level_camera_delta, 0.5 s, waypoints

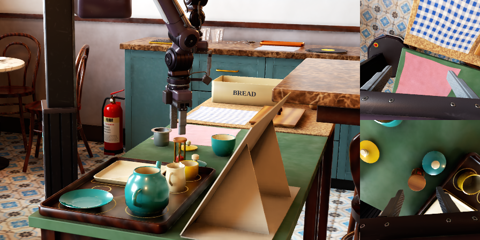R 0 440 1746, 0 100 1, 34 2 -94, 64. L 54 355 2280, 0 100 0, 99 0 -12, 110. Base. Camera 557, 0 23 97, 100 -1 0

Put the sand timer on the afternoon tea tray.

R507501510499498499500 L499500500 B500500500
